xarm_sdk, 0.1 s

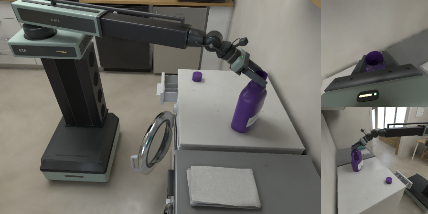R 368 1053 1115, 26 84 -48, 95 -30 0, 51. Camera 1145 663 1656, -73 -3 -68, -4 100 1
arm.set_servo_cartesian([367.8, 1052.9, 1114.8, 179.8, -61.4, 72.8])
arm.set_gripper_position(396)

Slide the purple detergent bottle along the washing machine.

arm.set_servo_cartesian([355.7, 1014.7, 1127.1, 179.9, -63.8, 73.2])
arm.set_gripper_position(319)
